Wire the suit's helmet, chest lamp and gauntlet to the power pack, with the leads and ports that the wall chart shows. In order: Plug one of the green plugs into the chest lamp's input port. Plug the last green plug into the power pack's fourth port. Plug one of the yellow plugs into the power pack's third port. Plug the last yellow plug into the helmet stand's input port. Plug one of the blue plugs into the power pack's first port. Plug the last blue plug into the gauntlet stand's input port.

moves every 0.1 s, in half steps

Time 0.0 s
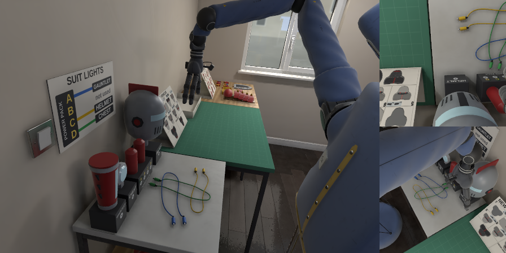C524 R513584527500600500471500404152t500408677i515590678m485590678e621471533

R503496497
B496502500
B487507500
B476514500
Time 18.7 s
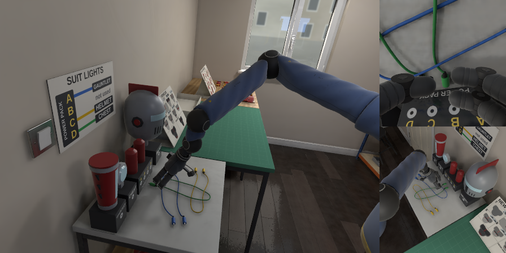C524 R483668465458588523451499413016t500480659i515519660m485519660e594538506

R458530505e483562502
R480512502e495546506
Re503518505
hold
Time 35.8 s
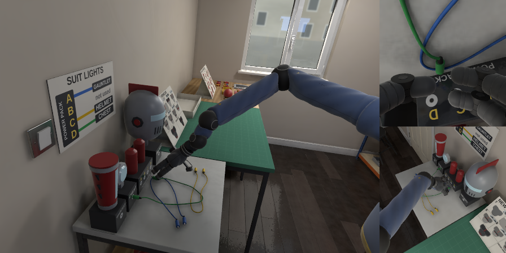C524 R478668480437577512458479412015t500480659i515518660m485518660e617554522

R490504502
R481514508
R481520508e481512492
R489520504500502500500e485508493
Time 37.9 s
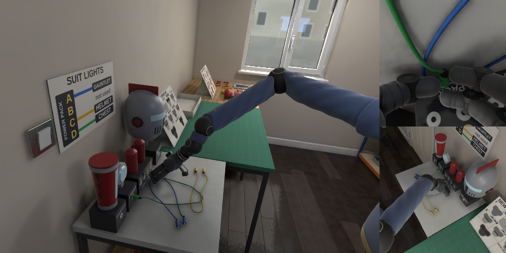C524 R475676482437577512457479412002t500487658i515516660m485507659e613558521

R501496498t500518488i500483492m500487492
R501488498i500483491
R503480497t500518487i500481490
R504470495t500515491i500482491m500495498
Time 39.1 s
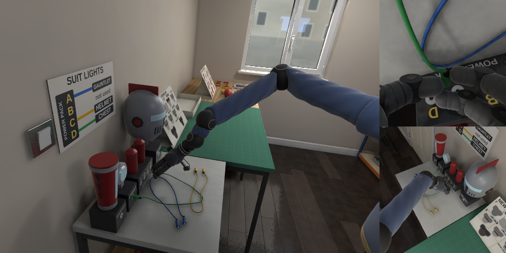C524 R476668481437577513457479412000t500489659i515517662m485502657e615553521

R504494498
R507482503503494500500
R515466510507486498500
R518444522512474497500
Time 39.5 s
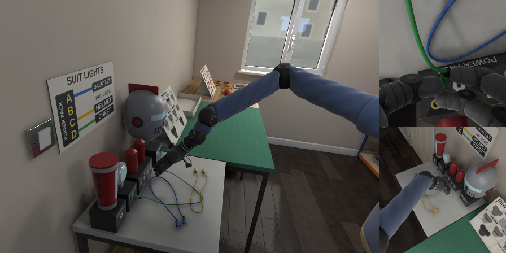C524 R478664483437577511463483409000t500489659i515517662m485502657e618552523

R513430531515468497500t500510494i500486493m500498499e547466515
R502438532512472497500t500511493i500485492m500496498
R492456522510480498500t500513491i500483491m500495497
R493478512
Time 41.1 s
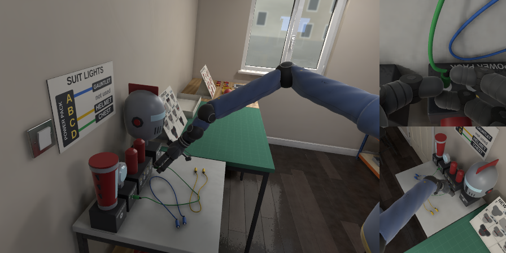C524 R476665490438578505480491402000t500489659i515517662m485502657e621551524

R496500499
R500498497
R501496496501500498500
R503496497
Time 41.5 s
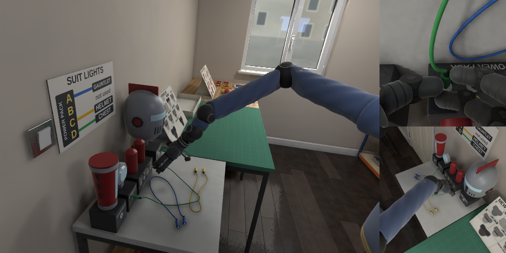C524 R475665490438578506480492402000t500489659i515517662m485502657e620551523

hold
hold
hold
R497498497
R494498498499500502500
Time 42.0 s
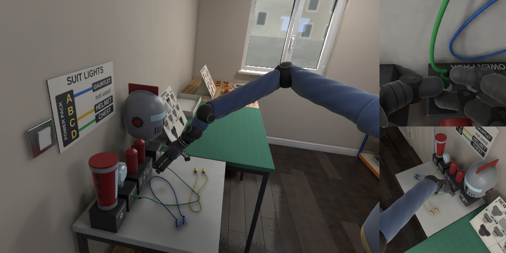C524 R475666490438578506480492402000t500489659i515517662m485502657e620551523

R491496498
R492496501
R490496500
R490496500502500501500
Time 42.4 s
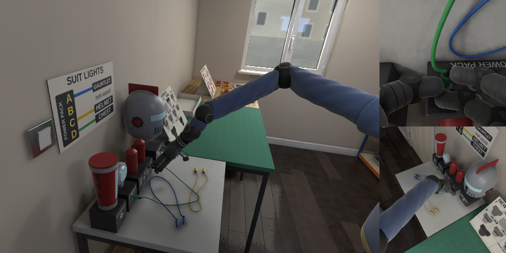C524 R473666490438578505481491402000t500489659i515517662m485502657e619551523

R490494500503500512500t500510494i500485492m500497499
R490494500506500525500t500512493i500483491m500496498
R492496501506500531500t500514491i500482489m500494496e533534516
R489496501505500529500t500516489i500480489m500493495
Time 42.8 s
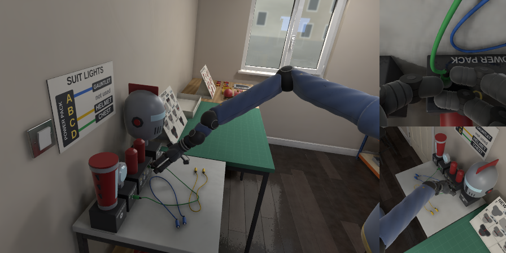C524 R472666490427568507482491402000t500489659i515517661m485501657e623555525

R486496502504500521500t500518488i500479488m500492495
R487494500503500512500t500518487m500492494
R487492500501500508500i500478488m500492494
hold
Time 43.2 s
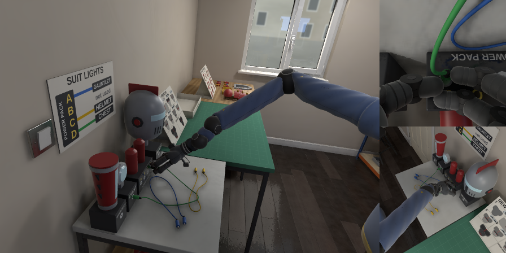C524 R471666490422562508483491402000t500489659i515518661m485500657e626559526

hold
R496494499t500514491i500483492m500494496
R501496498t500505498i500494498m500498499
Rt500499500i500501500m500501500
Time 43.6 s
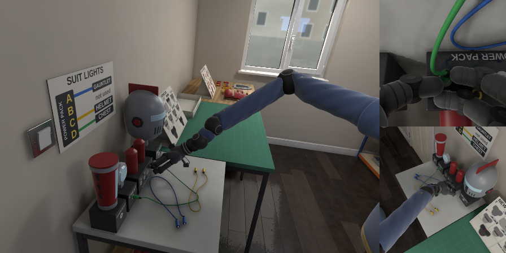C524 R471666490422561508483491402000t500489659i515518661m485500657e627559526

R501496498t500498500i500502500m500502500
Rt500496499i500504500m500504499
R501494498t500495500i500505501m500505500
R505488497t500493500i500507500m500514502
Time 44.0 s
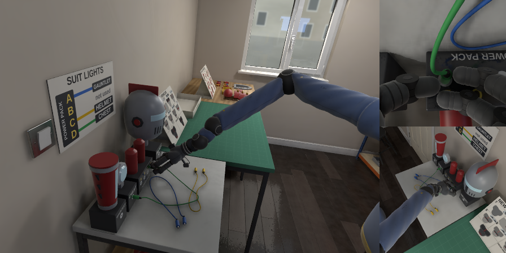C524 R471665490421561508483491402006t500484659i515522661m485505657e627559527

R511478496i500503500m500513503
R519462495i500499499m500511502
R526454493i500495499m500505501e525480507
R521466493i500495500e519486505
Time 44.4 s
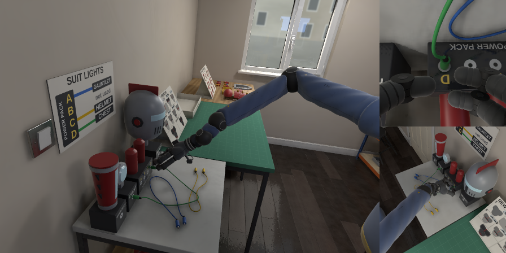C524 R475658490421561508483491402017t500480659i515521660m485517659e631557528

Ri500496500m500501501
hold
hold
hold
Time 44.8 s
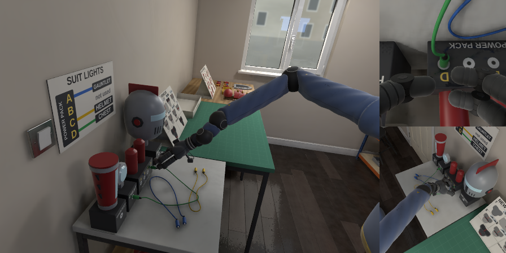C524 R476658490421561508483491402016t500480659i515519660m485518660e632556528

hold
R517496498498510499500
R533498501496524499500
R554500503493538499500
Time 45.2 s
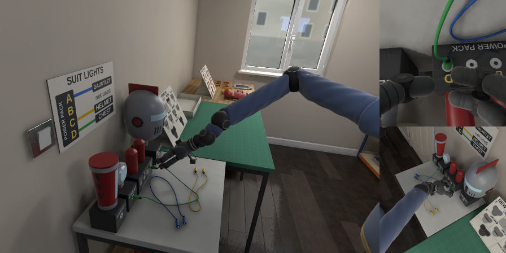C524 R480658490423562515472489405016t500480659i515518660m485518660e633556528

R570502505491550498500e498500499
R577502506490554497500e484492495
R575498506491554495500e473504492
R572498506491552495500e463506488
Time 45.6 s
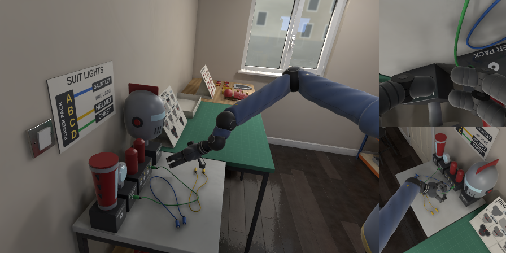C524 R496659492433565537440482422016t500480659i515518660m485518660e633556528

R570500505491550495500e450500483
R566496507493550497500e438488476
R565496506494550495500
R565496506494550495500
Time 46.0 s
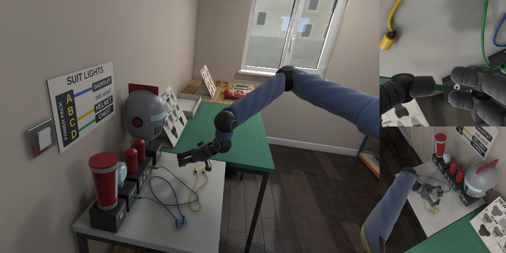C524 R510659495449569552418478448016t500480659i515518660m485518660e623555525

R562502506494550495500e425482466
R560508505494548495500e423452459
R557512505494548495500e416424448
R562520506492552494500e414416438
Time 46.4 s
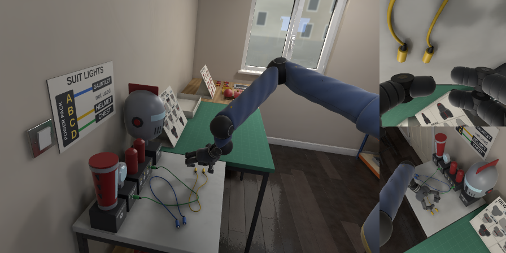C524 R523662496469573561405477479016t500480659i515518660m485518660e609546517

R563526507492556494500e424430441
R555526505494546495500e445460456
R537518504495534496500e467482474
R522508502497520497500
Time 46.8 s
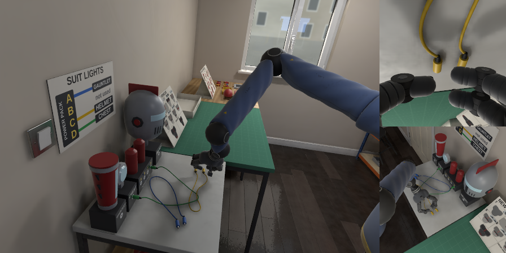C524 R533668498488576563403478508016t500480659i515518660m485518660e598535508

hold
hold
hold
hold
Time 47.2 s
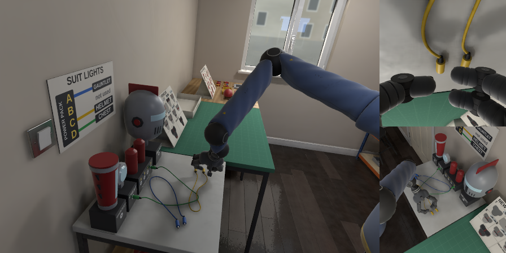C524 R534668498489577563403479509016t500480659i515518660m485518660e597535507

R501506508e498494499
R502516517e495484493
R502520517e497496497
R502520510498500499500e502512504
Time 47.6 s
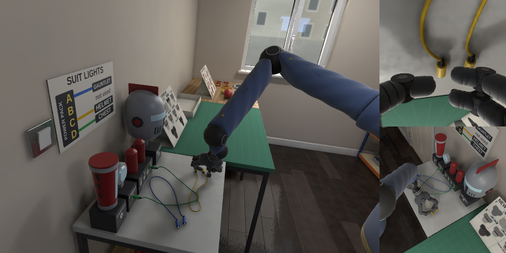C524 R534672501490577563403479509016t500480659i515518660m485518660e596533506

R502518504e501518506
R503518500e497518503
R503514497e496518502
R500510497e497514500
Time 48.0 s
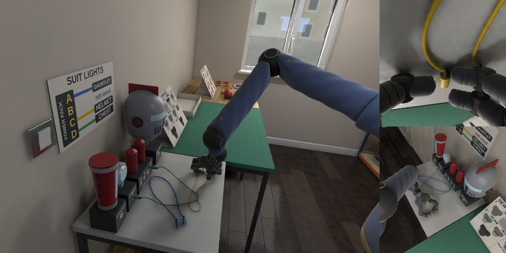C524 R534676502490577563403480510015t500480659i515518660m485518660e595536506

R500504497
hold
hold
hold
Rt500505500i500496502m500495500
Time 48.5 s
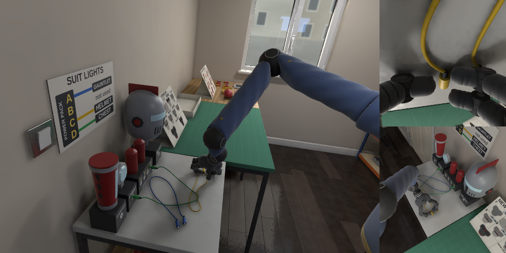C524 R534676502490577562403479510015t500480659i515518659m485518660e595536507

Ri500496502
Rt500505500i500496501m500495500
Rt500504500i500495501m500495500
Rt500504500m500495500
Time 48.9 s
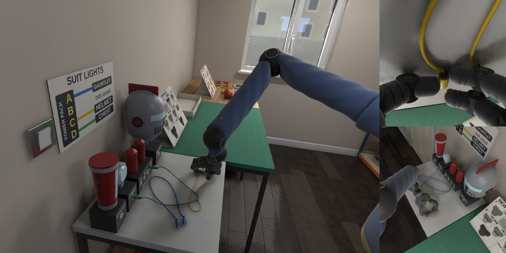C524 R534676502489577562403479510006t500486659i515516660m485513660e595536507

Rt500504500m500495500
Rt500500499i500499500m500499499
Rt500506495i500493497m500495497
Rt500513490i500488493m500491493
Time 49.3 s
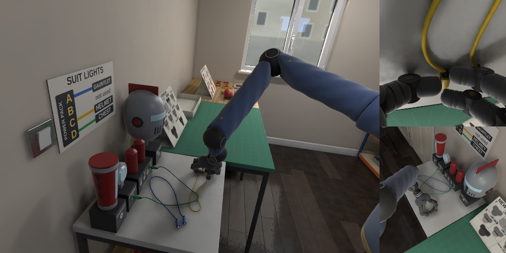C524 R534676502489577562403479510002t500488659i515517660m485508659e595536507

Rt500517487i500483491m500487491
R503498497m500491494
R503490497t500517489i500481492m500493497
R501480496i500480491
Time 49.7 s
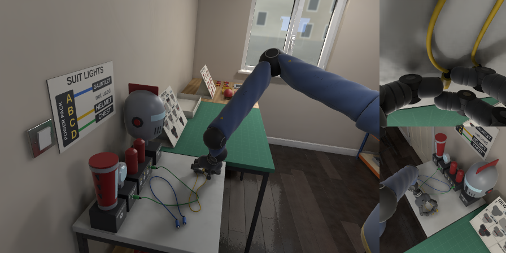C524 R534675502490578562403479510000t500490657i515518661m485501655e596536507

R499470494t500514491
R501466493t500512492i500482491m500496498
R502466491t500509495i500485493m500498500
R502472491t500507497i500487494m500500501
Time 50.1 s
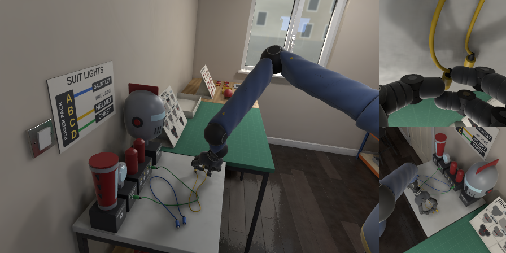C524 R534670501490577562403479509000t500491657i515518662m485501656e597532507

Rt500507496
Rt500508495i500487493m500499499
hold
hold
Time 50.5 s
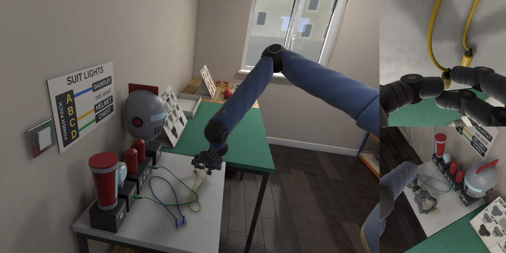C524 R534668500490577563403479510000t500490658i515518662m485502657e597532507

R488488493503490497500
R474476487505476494500e498486496
R455464479508460491500e501480496
R440458475507448488500t500509494i500486493m500497499e510474498
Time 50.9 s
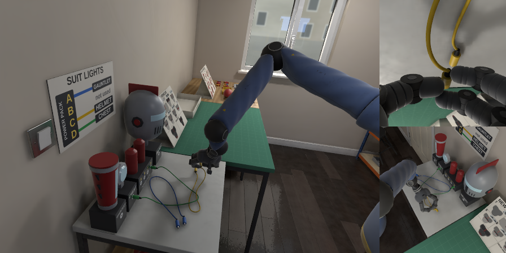C524 R528664498483576563402484493000t500490658i515518663m485502657e596528505

R430462472508442486500t500511493i500484492m500496498
R426468471508440486500t500513491i500483491m500495497
R423478469507440485500t500515490i500481490m500493497e532534533
R418482468507440485500t500516488i500479488m500492495e542566549
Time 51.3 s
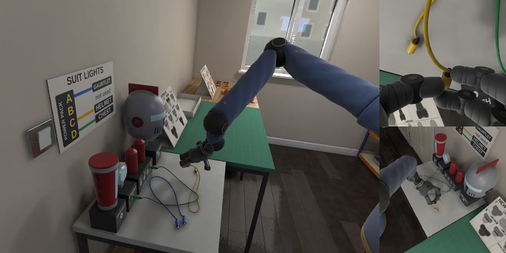C524 R512658492466575556412496453000t500491658i515518663m485501657e599527507

R420488469508438486500t500518487i500477487m500491494e542578549
R418486468508438486500m500491494e541558541
R418484468507438488500
R418482468507438488500
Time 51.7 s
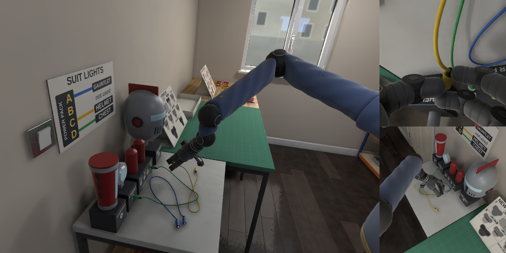C524 R494656486454577543441509420000t500492658i515519664m485501657e605537513

R419480466507438488500
R424478467507442488500e504494501
R439480474505452491500
R458484482502466494500
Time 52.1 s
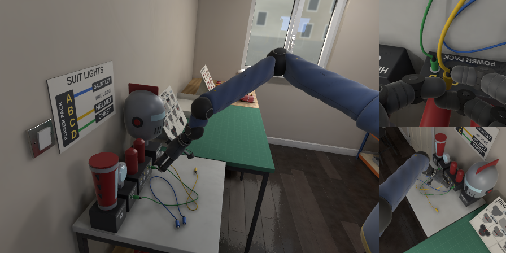C524 R478653479447580528477519404000t500492658i515519664m485501656e604535512

R480490489501482498500
R495494496500494500500t500516489i500478487m500492495
Rt500512492i500480489m500494497
Rt500509494i500483491m500497499
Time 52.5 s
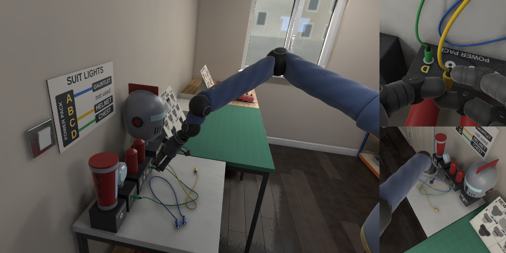C524 R475652478446581524485519403000t500492658i515518664m485501657e604535512

Rt500507495i500485492m500498499
R500500497m500498499
R500510497500500497500t500508495
R498524499499500494500
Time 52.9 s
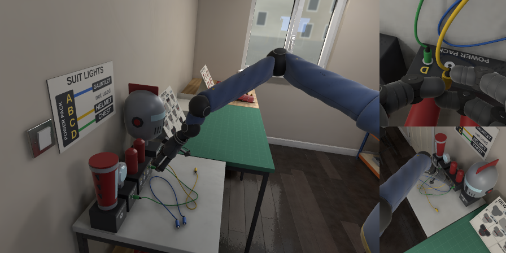C524 R475653478447581524485519403000t500491658i515518664m485501657e604536512

R498538499499502492500
R497544500499502492500e478538495
R494540501499502494500e484546500
R494532501499502494500e486540499
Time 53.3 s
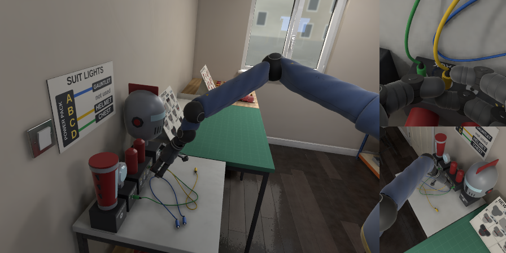C524 R474662479452584524485519403000t500491658i515518664m485501657e600542511

R493518499
R494508498
R497500497
hold
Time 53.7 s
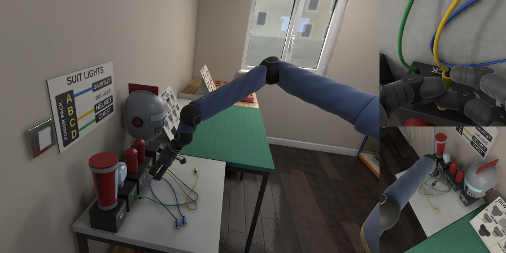C524 R473666479453585524485519403000t500491658i515518664m485501657e597545510

hold
hold
R498494499500500503500
R496494499
R493496499500500503500
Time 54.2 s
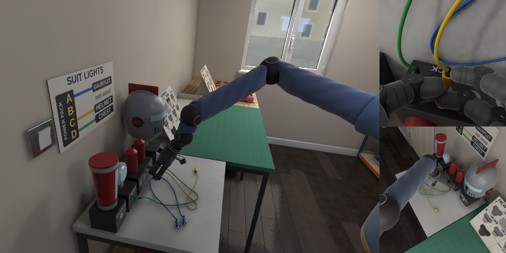C524 R473665479452585524485519403000t500491658i515518664m485501657e598545510

R491496498
R490496500
R490494500500500503500t500509494m500497499
R490496500503500515500t500511493i500483491m500496498
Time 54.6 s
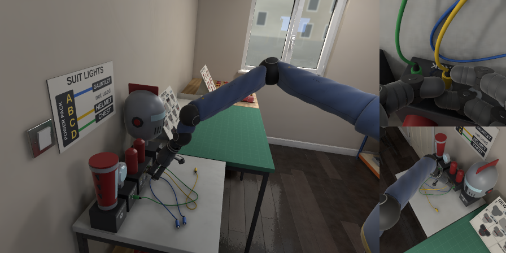C524 R471665479451584524485519403000t500491658i515518664m485501657e597546510

R492496501506500528500t500513492i500481490m500494497
R493498502506502533500t500515490i500480488m500493496
R490496502506502531500t500516489i500478487m500492495e531530522
R488494503504500524500t500518487i500476486m500490494e517520514
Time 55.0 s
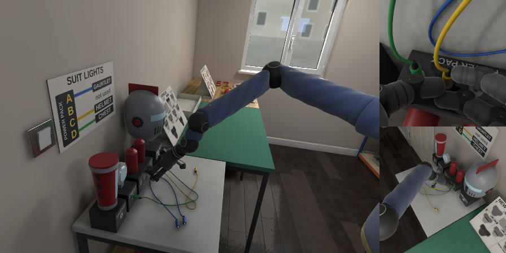C524 R470665480437572527481519404000t500491658i515519664m485501657e603551515

R486494502503500515500m500491494
R485494503
hold
hold
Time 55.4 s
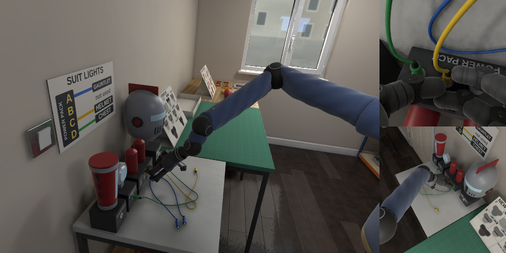C524 R470665480433568528480519404000t500492658i515519663m485500657e605552516

hold
R494494501t500509494i500487494m500495497
R501496498t500499500i500499500m500499500
R501496498t500498500i500501500m500501500
R501496498t500497500i500503500m500503500
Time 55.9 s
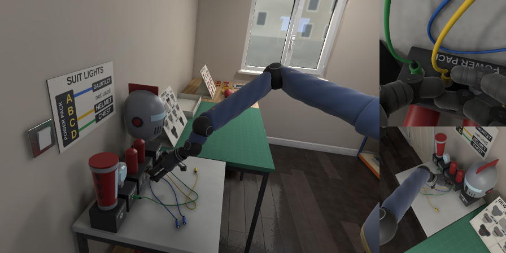C524 R470665479432568528480519404000t500490658i515519663m485501657e605552516

Rt500497500i500505501m500504500
R501494498t500492500i500508499m500513501
R505488497t500492501i500506498m500514502
R511478496t500494500i500500497m500512502
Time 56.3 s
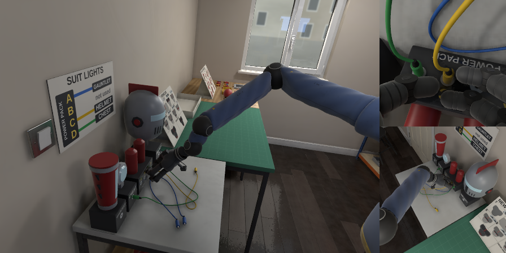C524 R470664480432568528479519404013t500483658i515526662m485511658e606552516

R522464495i500495498m500507502
R528456494t500499500i500493499
R521466493e515488507
Re503490500
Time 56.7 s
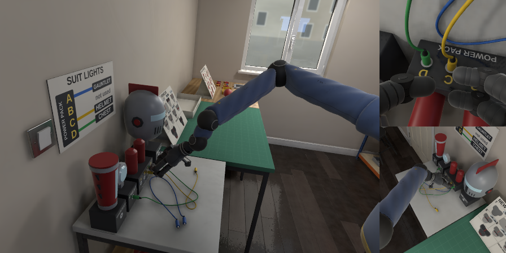C524 R474657479432567528479519404016t500480658i515520660m485518660e610549518

hold
hold
hold
hold
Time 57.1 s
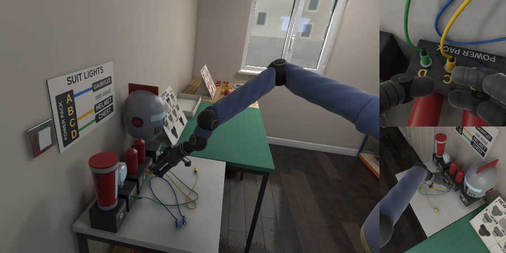C524 R474657479432568528479519404016t500480659i515519660m485518660e610548518

R513496503497510503500
R527500508495522503500
R547504515491536505500
R562504519487548507500
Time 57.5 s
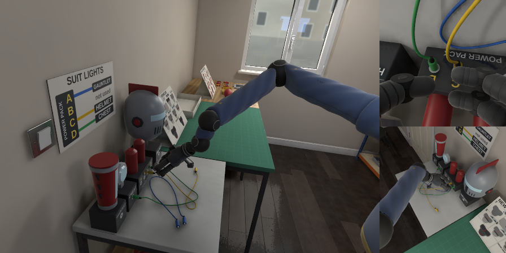C524 R479658481435567535465514407016t500480659i515519660m485518660e610549518

R571502524485554509500e485510493
R571500526485556509500e474504487
R571498526485558509500e465504482
R571498526485560509500e459500477
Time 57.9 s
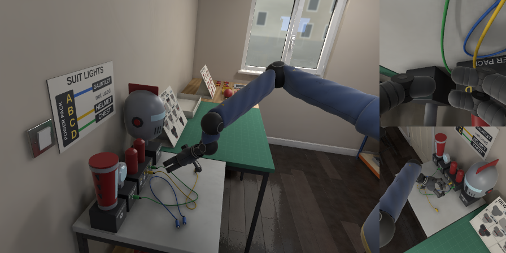C524 R494659487446568550432500426016t500480659i515519660m485518660e607550517

R572500525485560509500e452466467
R571502524487560507500e445434456
R570506525487560507500e445426451
R568514524485560506500e454438455
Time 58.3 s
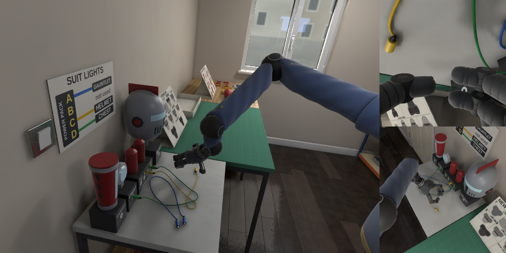C524 R509660493464571560409487460016t500480659i515519660m485518660e599539510

R565524524485558506500e467466468
R559530522485556506500e478494482
R547528518488546506500
R532520511492532504500
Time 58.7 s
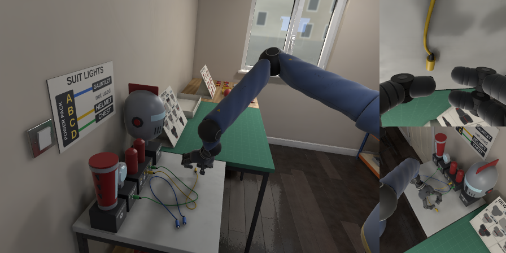C524 R522666498483576562402479498016t500480659i515519660m485518660e595535506

R517508504497516500500
hold
hold
hold
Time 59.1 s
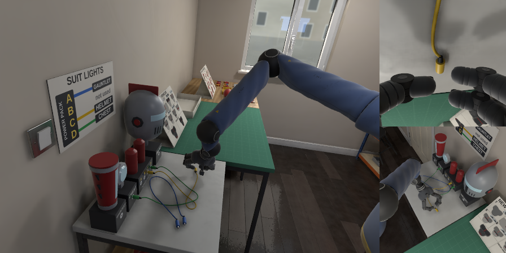C524 R524668499487577562402479505016t500480659i515519660m485518660e594537506

R501506508
R502516517500502500500
R503520518
R501520511
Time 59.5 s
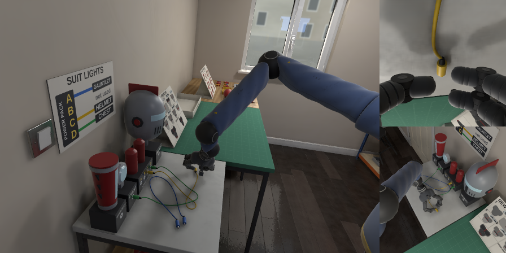C524 R524671502488577562402479506016t500480659i515519660m485518660e595539507

R500518503
R501518498
R503514497
R503510497
